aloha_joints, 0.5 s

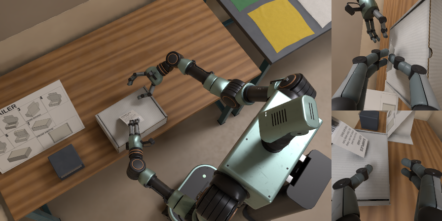R joints 28 1 55 60 -66 -8, 638 -66 939, 35 78 -52, 94 -28 20, 60, tips 0 -39 146, 12 38 147, -12 39 146. L joints -6 0 93 68 -51 -65, 528 68 962, 61 -72 -31, -37 8 -92, 0, tips 0 11 144, 12 -3 146, -12 -5 146. Torso joints 851. Base. Camera 160 475 2476, 18 -33 -93, -79 -61 6
[-0.100, 0.001, 1.632, 1.194, -0.893, -1.130, 0.00, 0.000, 0.011, 0.144, 0.012, -0.003, 0.146, -0.012, -0.005, 0.146, 0.482, 0.021, 0.965, 1.049, -1.161, -0.136, 0.47, 0.000, -0.039, 0.146, 0.012, 0.038, 0.147, -0.012, 0.039, 0.146, 0.851, 0.000, 0.000, 0.000]

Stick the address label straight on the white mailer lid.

[-0.038, -0.047, 1.558, 1.155, -0.888, -1.143, 0.00, 0.000, 0.008, 0.143, 0.012, -0.001, 0.145, -0.012, -0.003, 0.145, 0.484, 0.022, 0.961, 1.050, -1.161, -0.136, 0.48, 0.000, -0.038, 0.146, 0.012, 0.038, 0.147, -0.012, 0.039, 0.146, 0.851, 0.000, 0.000, 0.000]
